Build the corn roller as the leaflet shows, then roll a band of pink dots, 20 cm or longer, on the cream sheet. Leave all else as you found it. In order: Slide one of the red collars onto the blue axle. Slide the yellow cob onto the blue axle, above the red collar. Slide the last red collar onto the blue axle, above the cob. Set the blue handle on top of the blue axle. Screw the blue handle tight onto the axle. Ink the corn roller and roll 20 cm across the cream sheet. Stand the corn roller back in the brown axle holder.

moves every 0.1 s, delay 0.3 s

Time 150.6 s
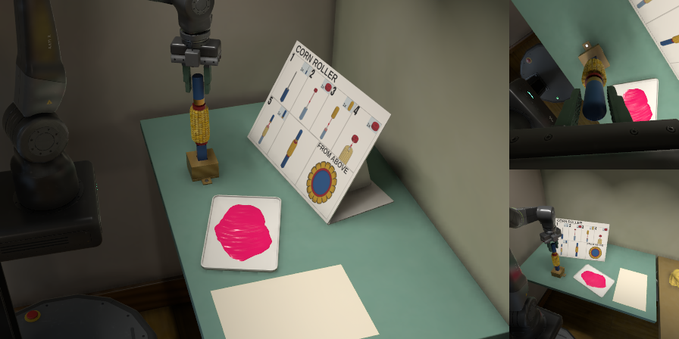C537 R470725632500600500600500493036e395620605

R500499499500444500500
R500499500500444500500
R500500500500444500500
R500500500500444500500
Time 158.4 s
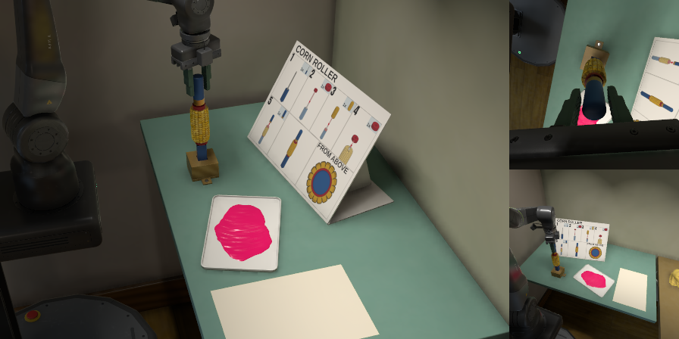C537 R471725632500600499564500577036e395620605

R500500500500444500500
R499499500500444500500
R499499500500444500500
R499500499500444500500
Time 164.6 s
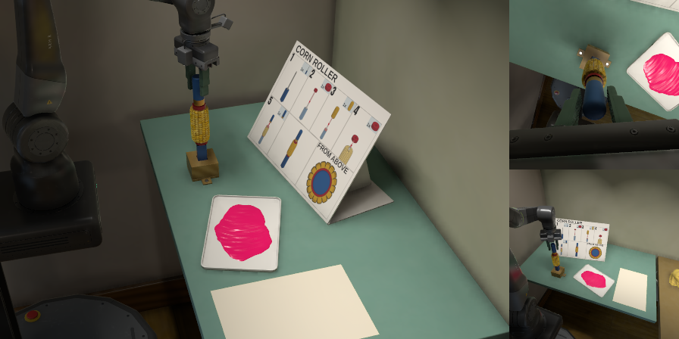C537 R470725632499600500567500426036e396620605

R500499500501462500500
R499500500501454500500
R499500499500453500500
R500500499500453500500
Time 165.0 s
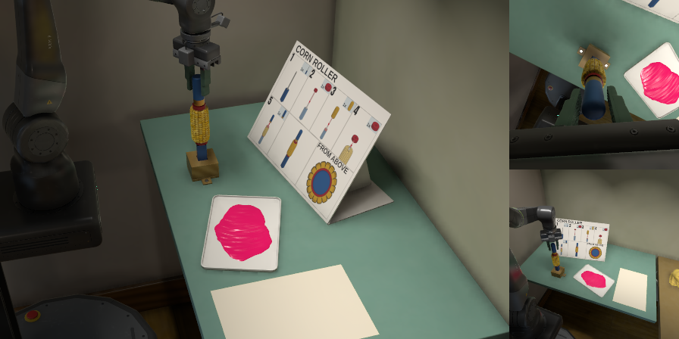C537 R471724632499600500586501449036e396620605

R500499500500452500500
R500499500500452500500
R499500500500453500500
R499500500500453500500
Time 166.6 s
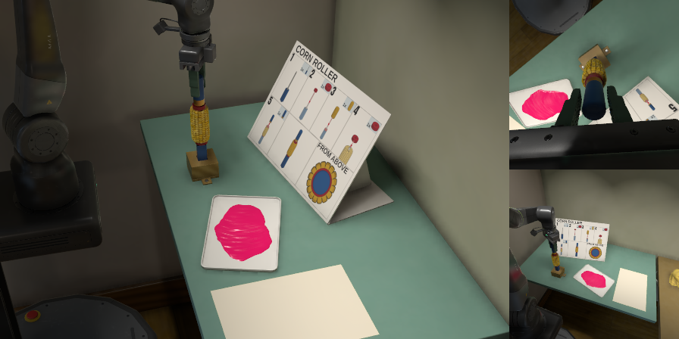C537 R471725632500600499526501597036e395620605

R499499500500519500500
R500499499500537500500
R500499499500546500500
R499499499500547500500
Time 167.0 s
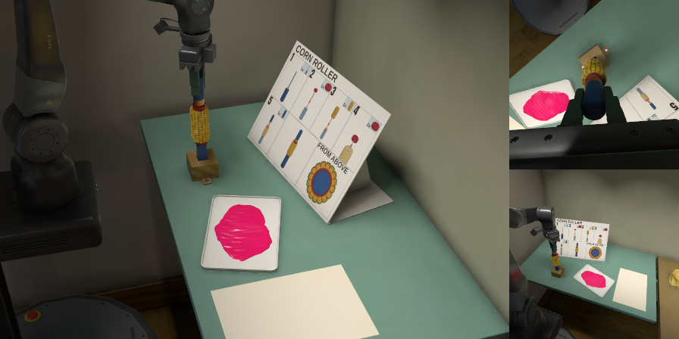C537 R471725632500600499537501593026e395620605

R499499500500547500500
R499499500500548500500
R499499500500548500500
R499499499500547500500
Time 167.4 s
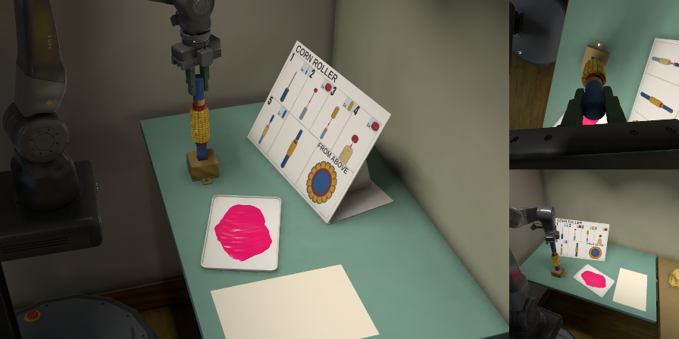C537 R471725632500600500588501548026e395620605

R499499499500547500500
R500499499500547500500
R500499500500548500500
R499499500500545500500
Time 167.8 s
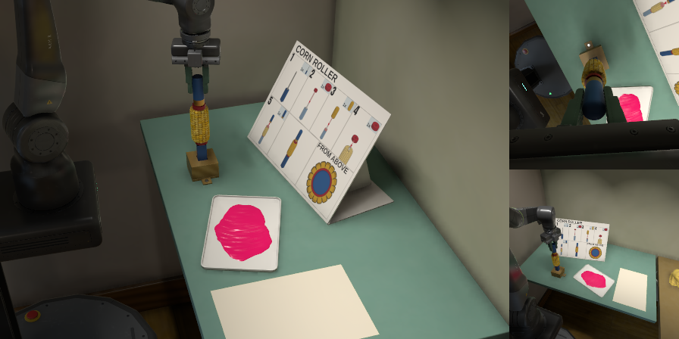C537 R470725632499600500599500487026e396620605

R499499499500529500500
R499499499500512500500
hold
hold
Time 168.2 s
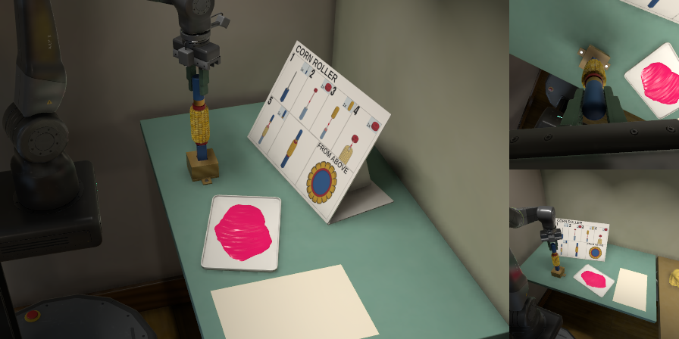C537 R471725632500600500571500429026e395620605

R500499500500502500525
hold
hold
hold
hold
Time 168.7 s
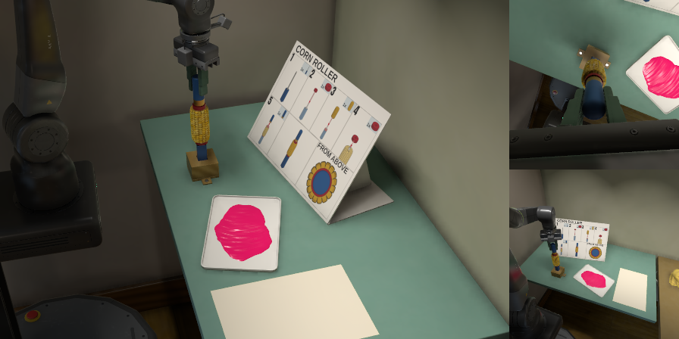C537 R471725632500600500569500428030e395620605

hold
R499499499
R499493499
R499485499
R497477497503497501500
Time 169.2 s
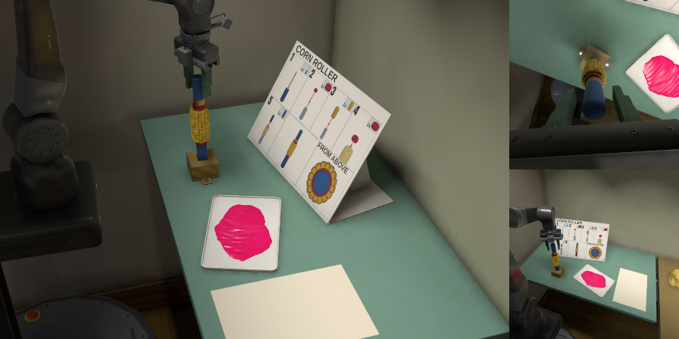C537 R471725632500600500568500427051e395620605

R494475493506492501500
R493488488511486502500
R493507486516481502500
R497520485518479501500
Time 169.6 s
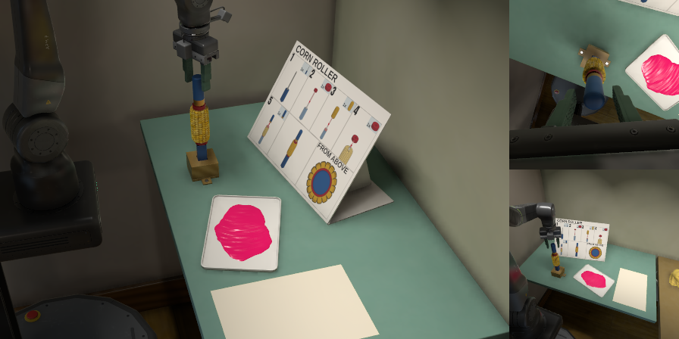C537 R470717631499600503571503429051e390619601

R501525486518480500500
R504528486517481499500
R506529487518482498500
R506530487518483497500
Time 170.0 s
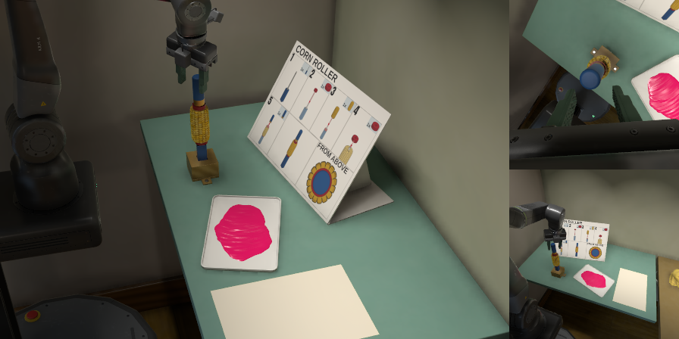C537 R468719626495597522585516450051e390619599

R507531488519484496500
R507532489520484494500
R507534489520483493500
R507537491521484492500
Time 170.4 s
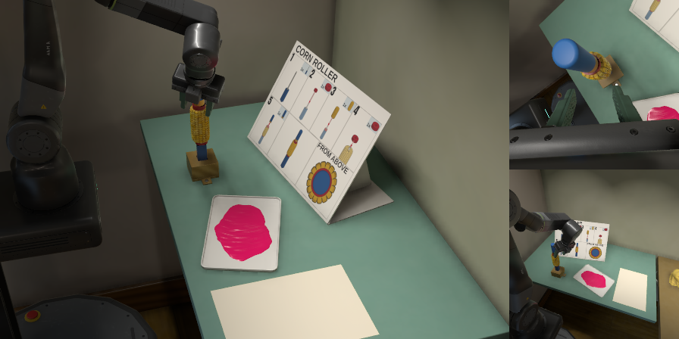C537 R470734620488587548596523483051e410622598

R507539496522485491500
R504539503520487492500
R500537509515490493500
R497528512509494496500
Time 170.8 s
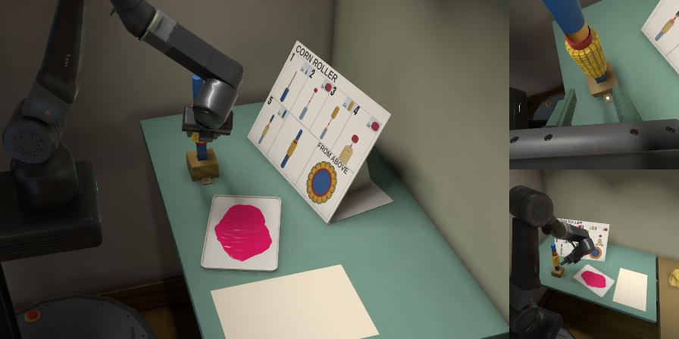C537 R473747616483572567598515509051e429630592

R496516512503498498500
R497506508
R498501503
hold
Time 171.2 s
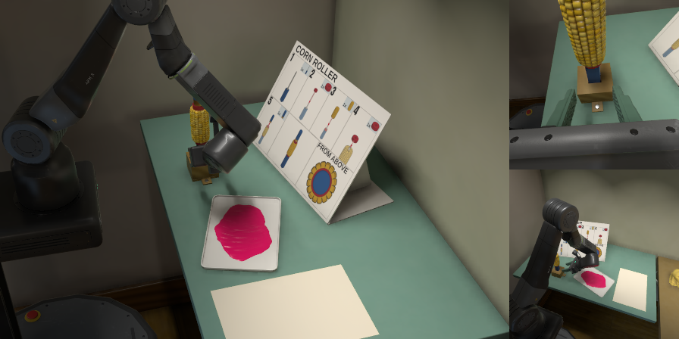C537 R474763619478557579597501526051e449644587

hold
R498502506
R496504512
R493506518
R492507521
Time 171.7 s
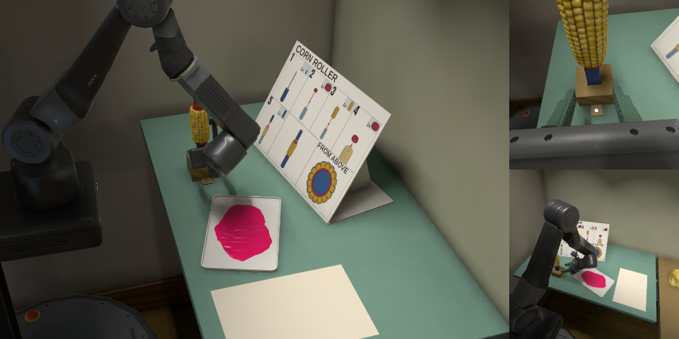C537 R474765621479557579597500526051e451645588

R493506520
R495503516
R496501512
R496500509
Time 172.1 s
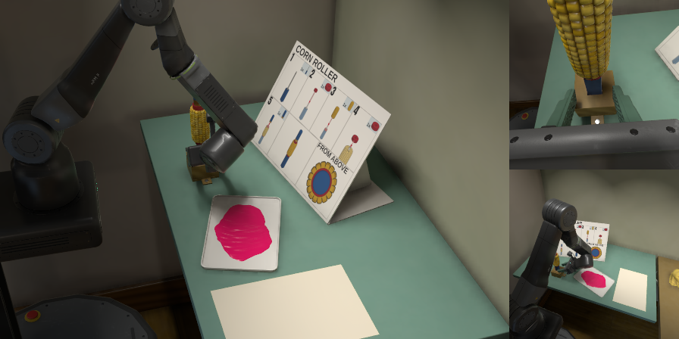C537 R471768629479557579597500526051e452646593

R497499506
R499499502
hold
R500499499500501500461
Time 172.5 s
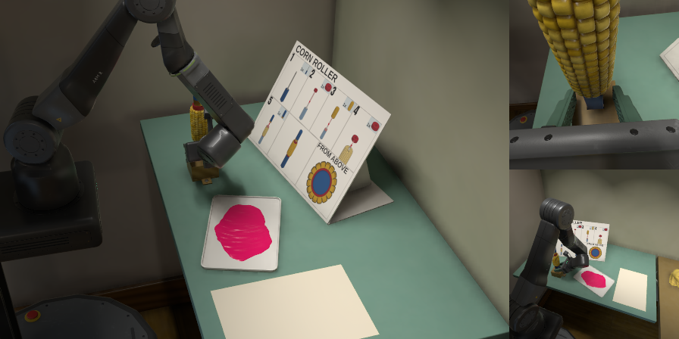C537 R470768634479557579597500526051e452646596

R499499500
hold
R499500500
hold
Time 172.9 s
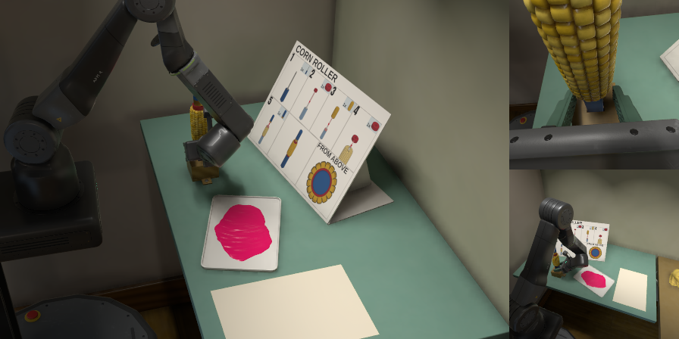C537 R470768634479557579597500525051e452645596

hold
hold
hold
R499493500
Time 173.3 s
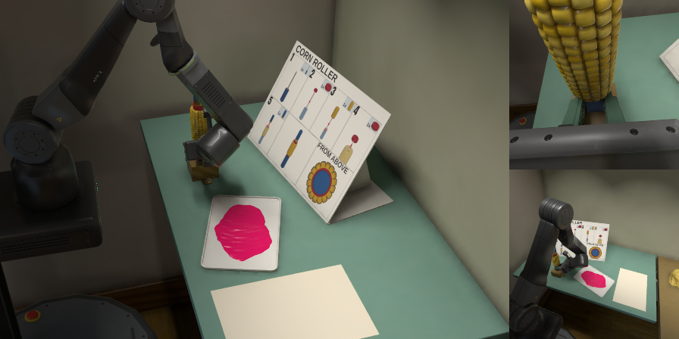C537 R470768634479557579597500525023e452645596

R499484500
R498476500
R499472499
R503471494
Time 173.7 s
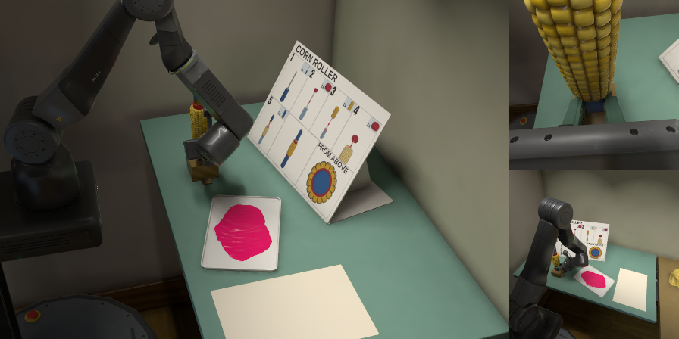C537 R470767634479558579597501525023e451645596

R508473486499500500500
R516483470493501499500
R522495458486502498500
R525503453479503497500
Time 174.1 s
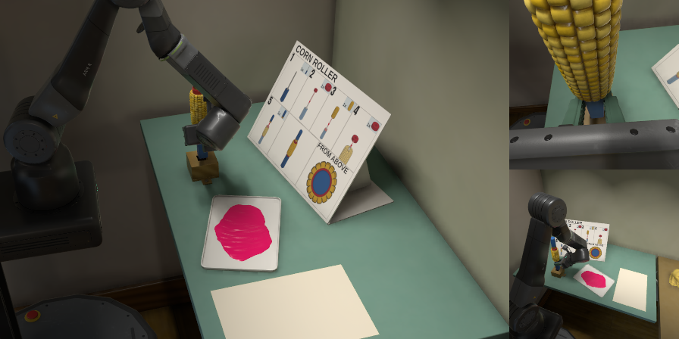C537 R471755632479558579597501525023e442638595

R524508454473504497500
R523509455470505497500
R522509455469505496500
R523509455469505496500
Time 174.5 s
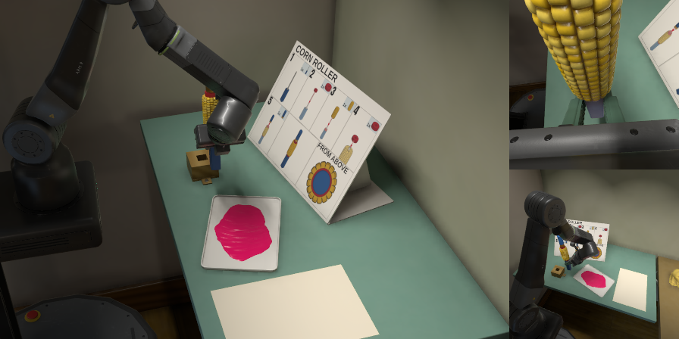C537 R482754612484579559598505520023e436634592

R522509455469505496500
R522509455469505496500
R522508455469505496500
R522508456470504496500
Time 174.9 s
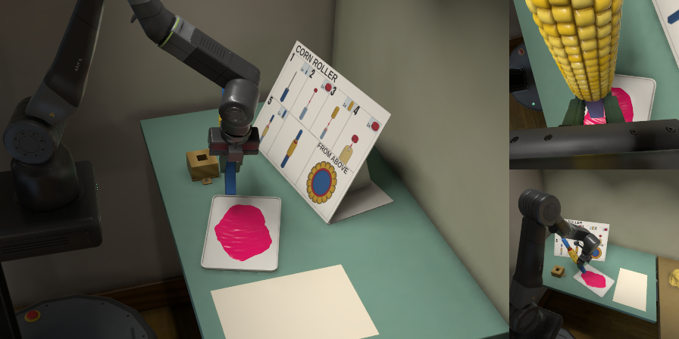C537 R491759592490598519599508509023e435633596

R522508456470504496500
R522508455470504496500
R522510455472504496500
R521515459479503497500
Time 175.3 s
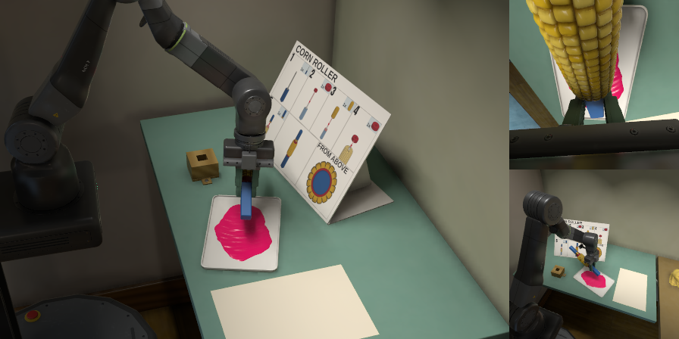C537 R501762572494596474600506498023e443638599

R519519465486501498500
R512519477493500498500
R505516490
R500509498
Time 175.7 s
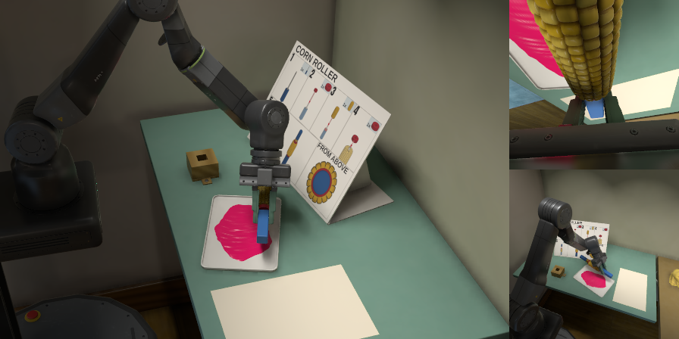C537 R510768554495583445600501492023e456649597

R499503500
hold
hold
hold
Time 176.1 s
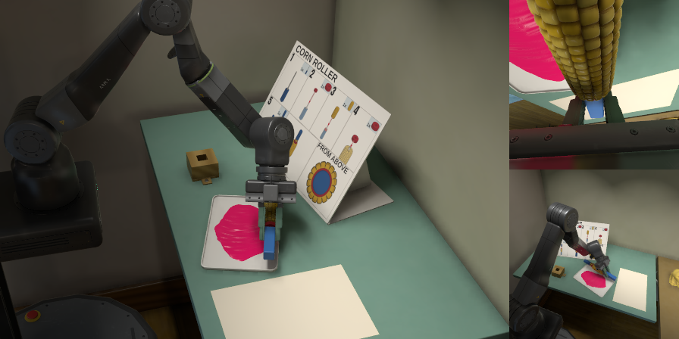C537 R511773551496582443600500492023e459652595

hold
R499499501
R499499502
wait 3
R499505500
